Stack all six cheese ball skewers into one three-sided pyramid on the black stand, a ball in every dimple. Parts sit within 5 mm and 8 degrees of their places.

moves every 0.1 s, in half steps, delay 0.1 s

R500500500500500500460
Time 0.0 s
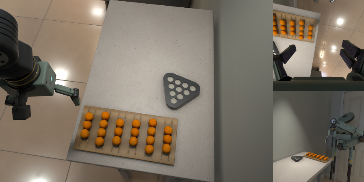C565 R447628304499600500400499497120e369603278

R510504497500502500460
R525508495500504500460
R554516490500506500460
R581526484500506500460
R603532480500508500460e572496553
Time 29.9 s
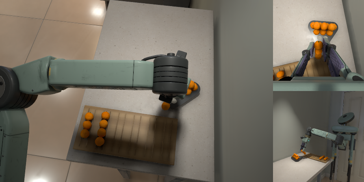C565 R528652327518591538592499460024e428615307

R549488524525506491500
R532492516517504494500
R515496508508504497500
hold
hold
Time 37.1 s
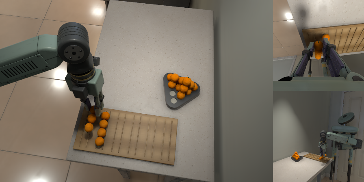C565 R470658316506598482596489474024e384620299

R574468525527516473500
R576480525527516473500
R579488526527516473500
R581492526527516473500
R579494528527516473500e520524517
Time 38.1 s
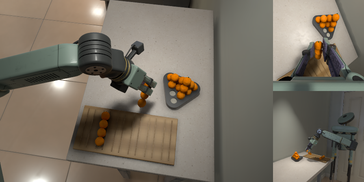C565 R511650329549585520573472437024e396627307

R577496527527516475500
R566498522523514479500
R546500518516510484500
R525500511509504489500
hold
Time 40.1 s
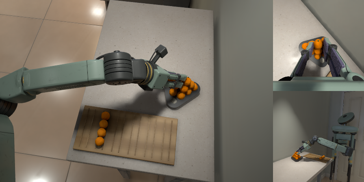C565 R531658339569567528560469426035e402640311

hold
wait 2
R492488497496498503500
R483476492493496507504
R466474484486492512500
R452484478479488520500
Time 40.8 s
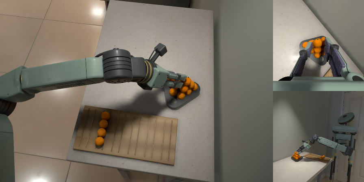C565 R529655337566570527562469428039e401636310

R443494475475486525500
R439500472473486527500
R437506472473486527500
R435508472473486527500
R435508472470484529500
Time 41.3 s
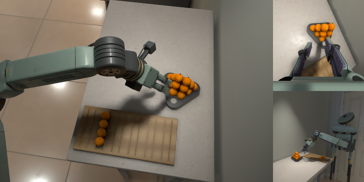C565 R514654331547587516577469444039e399627308

R437506472470484529500
R435508472470484529500
R435510472473486527500
R437510472473486527500
R437508472472484529500
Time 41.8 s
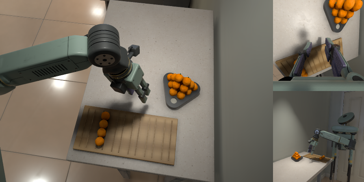C565 R497656323524597498590477462039e397622306

R437508472470484529500
R437510474470486529500
R437510474473486527500
R437510474473486527500
R446508477477488523500e492506499
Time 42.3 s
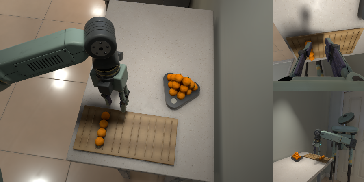C565 R481658316503597476597492479039e395620304

R463506486484492516500
R483504492491494509500
R494502497
hold
hold
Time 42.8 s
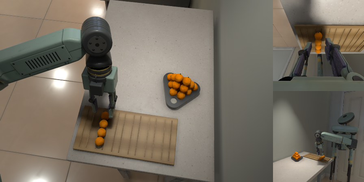C565 R474660313495594466599500485039e394621304

R500514500
R500530500
R500546502500502500500
R500550502
R500538500
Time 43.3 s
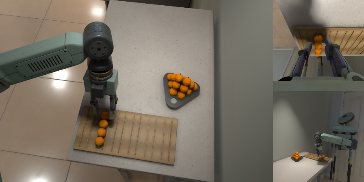C565 R474665313495594466599500485039e394623305

R500524500e496496498
hold
hold
hold
R498500500500500500480
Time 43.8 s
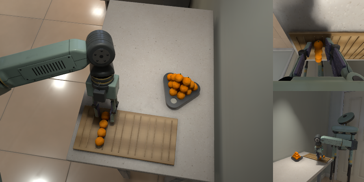C565 R474671313495594466599500484039e393624305

hold
R500500500
hold
hold
hold
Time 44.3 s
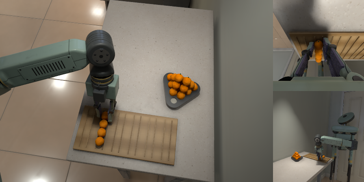C565 R474671313495594466599500484025e393624305

hold
R500500500500500500492
hold
hold
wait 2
R500490500502500500500
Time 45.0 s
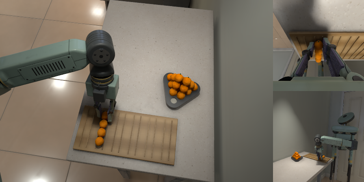C565 R474671313495594466599500484025e393624305

R504478500506502499500
R520464504515504496500
R537458510521506492500
R559460515527508491500
R574464521533510490500
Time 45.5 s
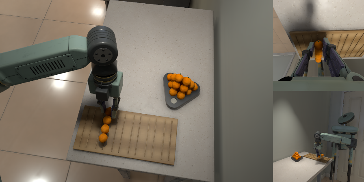C565 R479663315497597477598499481025e395620304

R586466524538512488500
R588468525538512486500
R586470524536510486500e550490506
R586468524536510486500e553502510
R584470524536510488500e553502508
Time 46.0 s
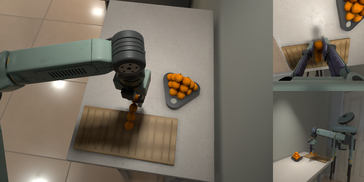C565 R501655321506599508596497471025e408612305

R586470524538512488500e557510511
R585472526538510486500e554506506
R585472526536510486500e554510506
R581472526536510488500e554514506
R578474521533510490500e548506502
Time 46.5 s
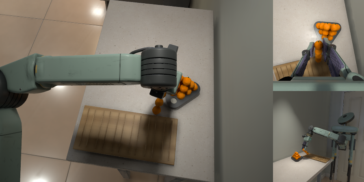C565 R523647328518591537592498461025e423613307

R560482519527508491500e532498498
R537488512517506494500
R517494506509504495500
R506500503
hold
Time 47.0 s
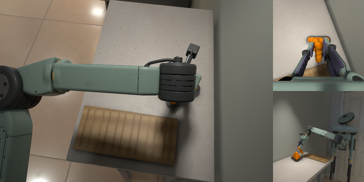C565 R534643331525582551590500456025e431614307

hold
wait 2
R503514506
R507528513
R508540517
R508540517
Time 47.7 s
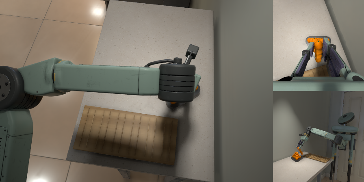C565 R535647333525582551590500456025e431616308

R507530513
R503518508500500500511
hold
hold
R502500500
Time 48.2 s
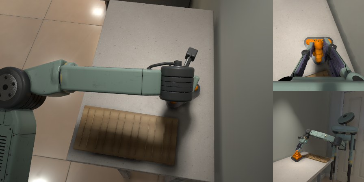C565 R536653335525582551590500456033e432618308

hold
R500500500
hold
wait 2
R498488496
R495472489500500500540
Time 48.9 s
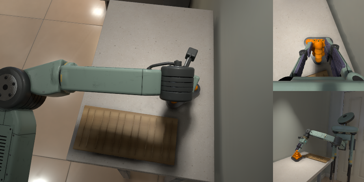C565 R536653335525582551590500456036e432618308

R489446476500500500540
R482424464500500500540e499480492
R479406457500500500540e503484492
R477406457500500502534e505474489
R482422464
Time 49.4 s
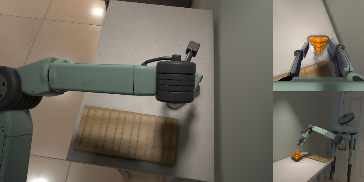C565 R532635327525582551590500456059e431614307

R487442472
R493472487
hold
R500500500
hold
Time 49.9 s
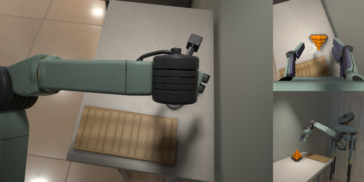C565 R530625323525582551590501456081e431608304

hold
hold
hold
hold
hold
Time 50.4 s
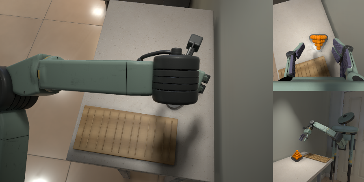C565 R530625323524582551590501456081e432608304

hold
hold
hold
hold
hold
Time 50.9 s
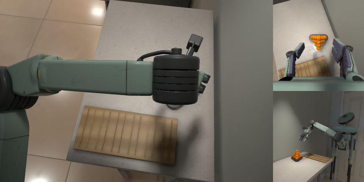C565 R530625323524582551590501456081e432608304

done
